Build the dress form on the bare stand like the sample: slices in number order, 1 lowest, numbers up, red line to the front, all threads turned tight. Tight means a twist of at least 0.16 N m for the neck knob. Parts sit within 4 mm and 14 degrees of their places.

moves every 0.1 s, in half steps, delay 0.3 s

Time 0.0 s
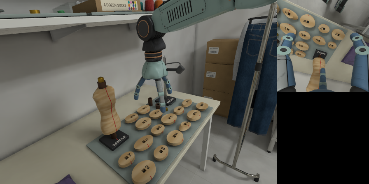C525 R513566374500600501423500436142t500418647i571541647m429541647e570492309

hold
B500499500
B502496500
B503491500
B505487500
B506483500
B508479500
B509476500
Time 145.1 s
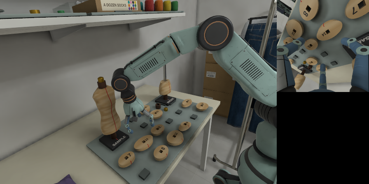C525 R492609387518598513413510548103t500441647i551530646m449530646e559515374

R465542421488526513500
R475532443491520510500
R483522466492512507500
R492510484
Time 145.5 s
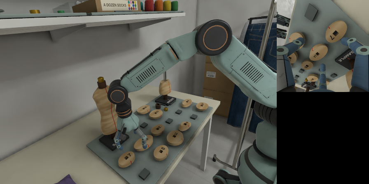C525 R483618368508600501424505565103t500441647i551530646m449530646e555518369

hold
R500500500
hold
R500502500
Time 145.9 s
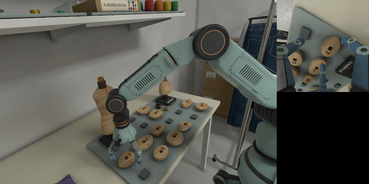C525 R480622361504600496429505571103t500441647i551530646m449530646e554520368

R501516502
R501530502
R499536503
R499536503
R500532500
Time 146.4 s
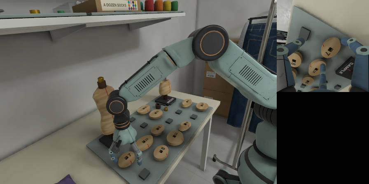C525 R480624361504600496429505571103t500441647i551530646m449530646e553520369

R502522499t500507500i495497500m506497500
R500514500t500513500i489494500m511494500
Rt500501500i499499500m502499500
R500504500t500501500i496498500m504498500
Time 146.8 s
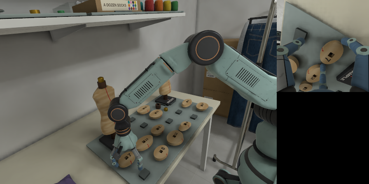C525 R480632361504600496429505571102t500441647i551530646m449529646e551523369

Rt500502500i491496500m509496500
Rt500507500i488494500m512494500
R500502500m511495500
hold
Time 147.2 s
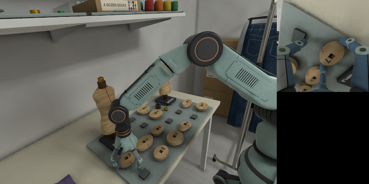C525 R479633361504600496429505571091t500448647i548526646m452526646e550524369

R500500500
R500498500
R500494500
R500486500
R500480500
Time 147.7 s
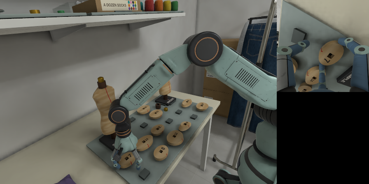C525 R479633361504600496429505571085t500453647i547524647m453523647e550524369

R500478500
R500478500
R500484500
hold
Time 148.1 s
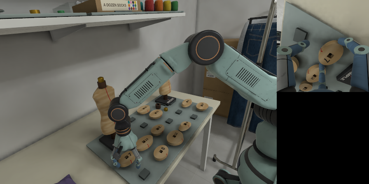C525 R480630361504600496429505571085t500454647i547523647m453523647e551522369

hold
hold
hold
R501476504
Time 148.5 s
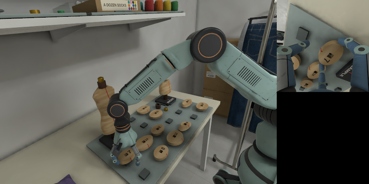C525 R480627361504600496429505571085t500454647i547523647m453523647e552521369

R506452511501500502500
R517440536503500503500
R529436564506500504500
R538438582506498504500
R541444585506498504500
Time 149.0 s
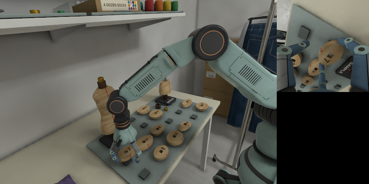C525 R481620363503600497429504571085t500454647i547523647m453523647e557517370

R541446585506498506500
R541446585506498506500
R540446588506500506500
R539446586506500506500
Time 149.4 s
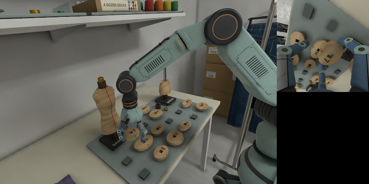C525 R489607381498600501429498570085t500454647i547523647m453523647e570507376

R542446587506498504500
R541446585508498504500
R539446586508498506500
R539448586506500506500
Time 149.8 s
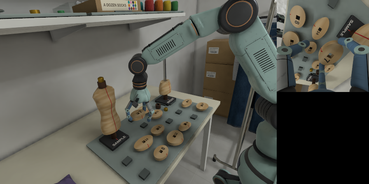C525 R498595400493600505428491569085t500454647i547523647m453523647e582501380

R542448587506500506500
R542446587506498506500
R540444588508498506500
R539448586508500506500
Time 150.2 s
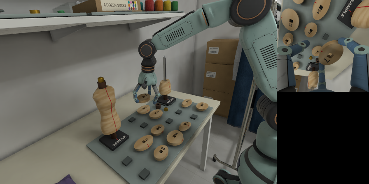C525 R506585417489599509428486568085t500454647i547523647m453523647e590498381

R539448586506500506500
R541448585506498506500
R542448587508498506500
R542446587506500506500
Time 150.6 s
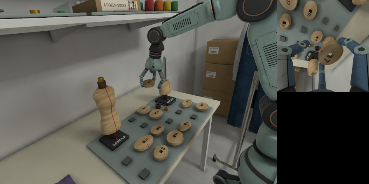C525 R516571439483598515428478566085t500454647i547523647m453523647e597496382

R540446588506500506500
R540448588508498506500
R540448588508498506500
R541450585506500506500
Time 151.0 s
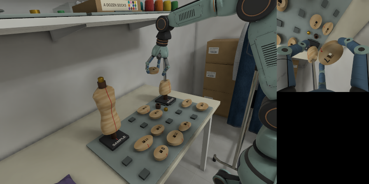C525 R525559458478596518429472564085t500454647i547523647m453523647e599496385

R542458587506500504500
R540470588506500504500
R539486586
R537498580503500503500
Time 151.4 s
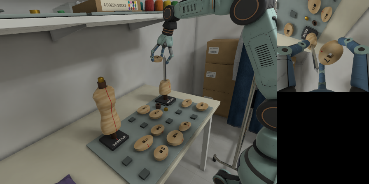C525 R534548477474594523429465562085t500454647i547523647m453523647e598499393

R526512561
R513522538503500501500
R503522520
R494518508
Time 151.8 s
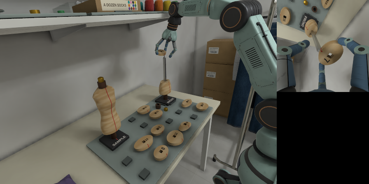C525 R542545494472593524430463561085t500454647i547523647m453523647e597504402

R496512501
R501502497
R508490493
R513482489
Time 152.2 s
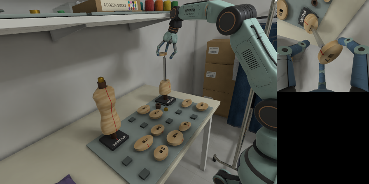C525 R543550499471592525430462560085t500454647i547523647m453523647e596506406

R516486486
R517494483
R511498490
hold
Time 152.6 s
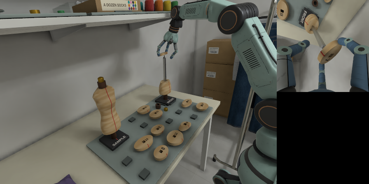C525 R545548498471592526430462560085t500454647i547523647m453523647e597505404

hold
R500500500
hold
R500500500501500502500
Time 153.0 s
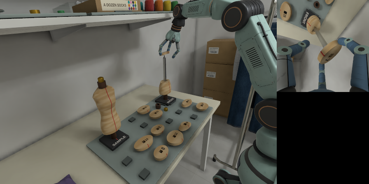C525 R547547496471592526430462560085t500454647i547523647m453523647e599503401

R500502500504500505500
R502506499508498510500
R502510499514496516500
R502516499515498518500
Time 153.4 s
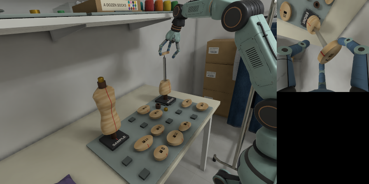C525 R547547496470592526431461560085t500454647i547523647m453523647e599502400

R502524499511500513500
R500530500506500506500
R498534501
R500542500
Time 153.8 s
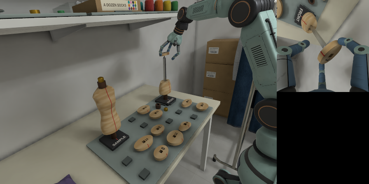C525 R547550496460585534435448555085t500454647i547523647m453523647e603498394

R500556500
R500572500
R500588500
R500598500
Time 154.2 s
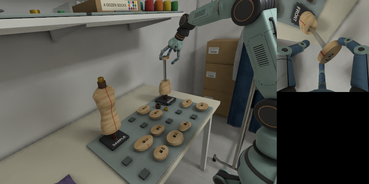C525 R547557496459584535435446554085t500454647i547523647m453523647e603498393

R500602500
R500596500
R500582500
R499564498t500498500i491499500m509499500
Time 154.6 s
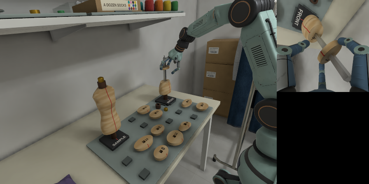C525 R547579496459584535435446554085t500454647i547523647m453523647e601500398

R499542498t500493500i497502500m502503500
R500520500t500487500i504506500m495507500
R500506500t500487500i507508500m493508500
R500502500i507508500m493507500
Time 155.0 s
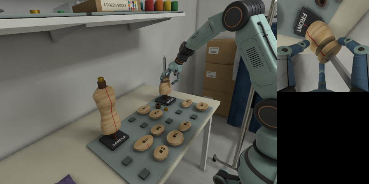C525 R547595496459584535435446554086t500452647i547523647m453523647e599503402

Ri504504500m496503500
Rm499501500
R503498497
R509498490
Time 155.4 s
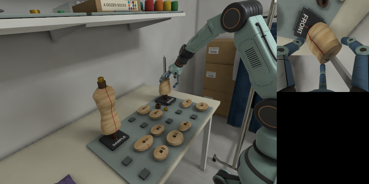C525 R547597496459584535435446554109t500438647i554532647m446531647e599503402

R520498474497500497500i499499500
R533496450494498494500
R527498427493498492500
R504504411493500492500
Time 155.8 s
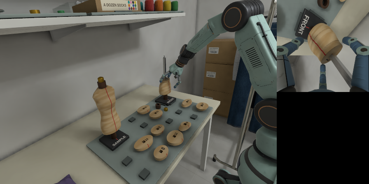C525 R549597493460585535435447554109t500438647i554532647m446531647e600502400

R485508404493500492500
R476512402493500492500
R471512402493500492500
R471512400493498492500
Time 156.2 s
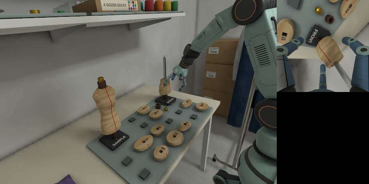C525 R551597475464588530432453556108t500438647i554531647m446531647e603496389

R471512402493498492500
R471512402493500492500
R471512400493500492500
R471512402493498492500
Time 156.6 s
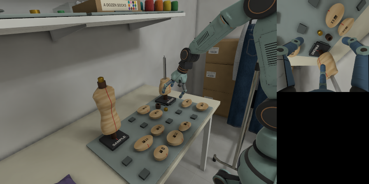C525 R545600453469592526429460558108t500438647i554531647m446531647e605493379

R471514402491498493500
R472512404491500493500
R471512402493500492500
R469514401493500492500
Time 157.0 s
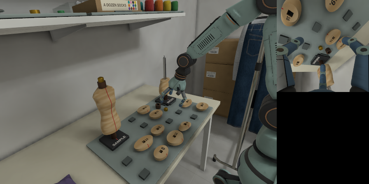C525 R538603431475594522426467559108t500438647i554531647m446531647e608492375

R469516401492500494500
R471518402492500494500
R472522404491500493500
R472528404491500493500
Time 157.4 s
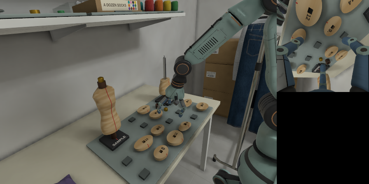C525 R532606409480597517425474560108t500438647i554531647m446531647e607492374

R471534406493498492500
R473538408493498492500
R474540409491500493500
R474544416492500494500
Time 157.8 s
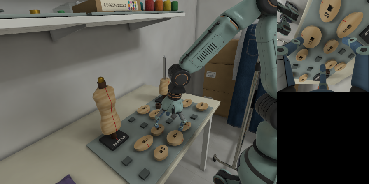C525 R526612388486598513423481561108t500438647i554531647m446531647e599494375

R478538432492500496500
R486526456494500496500
R493514475
R499506490
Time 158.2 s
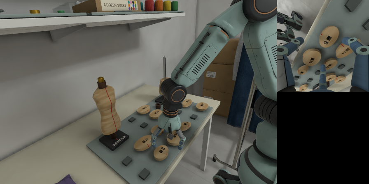C525 R520621370491599508422488562108t500438647i554531647m446531647e587497372

hold
hold
hold
R500516500
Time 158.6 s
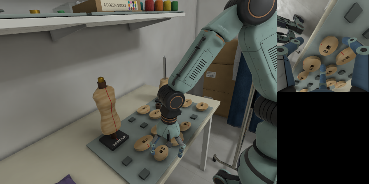C525 R520623366492599507422489562108t500438647i554531647m446531647e584498372

R500530500
R500536500
R502536499
R502532499
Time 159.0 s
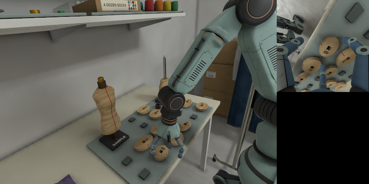C525 R520626367492599507422490562108t500438647i554531647m446531647e582499372

R500524500t500505500i496498500m504497500
R500514500t500511500i490495500m510494500
Rt500511500i490495500
R500502500i491494500m510495500
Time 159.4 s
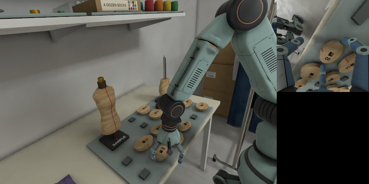C525 R520632366492599507422490562108t500438647i553531647m446531647e578501372

R500502500t500504500i501501500m499502500
R500502500t500504500
Rt500494500i497500500m503499500
R500500500t500497500i491496500m509495500
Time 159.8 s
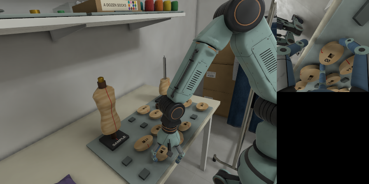C525 R520634366492599507422489562090t500450647i548526647m452527647e576502372

R500498500t500501500i486493499m514492499
R500496500t500505500i486493499
R500494500
R500486500i487496499m513497499
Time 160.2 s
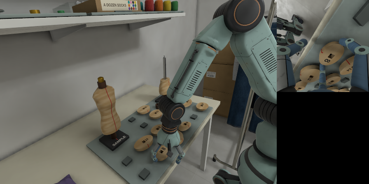C525 R520634366492599507422489562091t500448647i547526647m452526647e576502372

R500480500
R500478500
R500478500
R500486500
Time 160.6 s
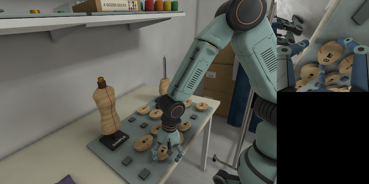C525 R520631366492599507422489562086t500452647i547522647m452523647e578501372

hold
hold
hold
hold
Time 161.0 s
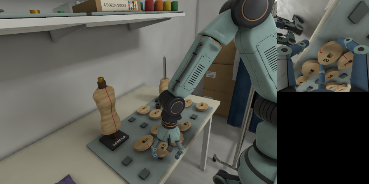C525 R520628366492599507422490562085t500452647i547522647m452522647e581500372

R501476502
R501454510
R506438536501500502500
R510434562503500503500
R514436580504502505500
R516440586504502505500
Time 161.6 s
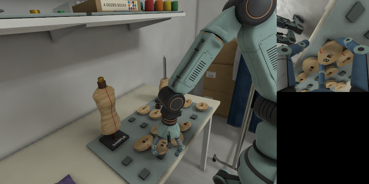C525 R520621368492599507422489561085t500452647i547522647m452522647e588497373

R516442588504500505500
R516442588506500504500
R514444586506502504500
R515442588506502504500
